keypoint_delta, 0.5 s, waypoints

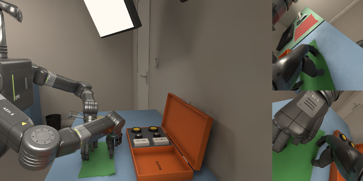R -120 467 817, 0 100 0, -15 0 99, 58, tips 15 10 124, 24 83 125, 7 83 125, -10 40 66, -22 39 60. L -235 468 800, -1 100 0, -15 0 99, 58, tips 15 -10 124, 24 -83 125, 6 -83 125, -10 -40 66, -21 -39 60. Base. Camera 1267, 0 19 98, 100 0 0

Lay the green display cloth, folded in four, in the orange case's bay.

R500508500500499505501499496t500504500i500496500m500497500r500500500l500500499 L500507500501500496500500505t500496500i500503500m500502500r500500499l500500500 B500500500
